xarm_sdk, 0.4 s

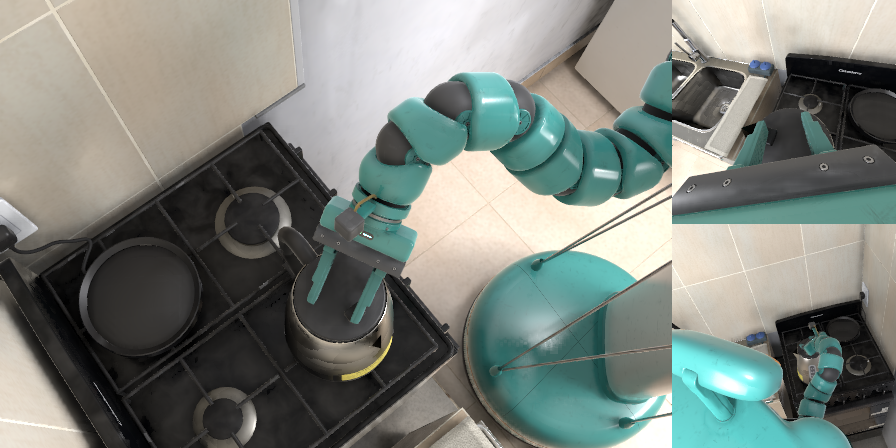R 618 202 281, 27 73 -64, 95 -29 7, 48. Camera 597 395 1113, 4 -33 -94, -99 -13 0
arm.set_servo_cartesian([618.4, 201.8, 281.0, 174.0, -50.3, 77.7])
arm.set_gripper_position(369)

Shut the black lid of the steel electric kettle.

arm.set_servo_cartesian([617.9, 200.6, 270.9, 174.1, -49.9, 77.5])
arm.set_gripper_position(370)
